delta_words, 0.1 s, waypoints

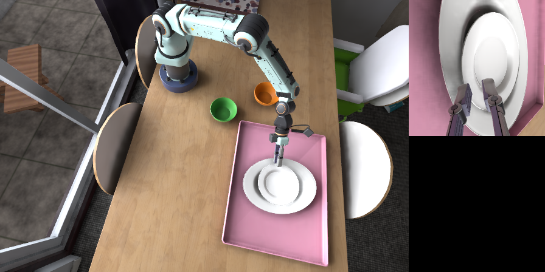R 273 654 128, 5 68 -73, 5 -73 -68, 14. Camera 1466, 0 95 32, 100 0 0

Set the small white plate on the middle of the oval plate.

R left 1 up 12 away 10 tipaway 2 ccw 1 tipright 2 open 16
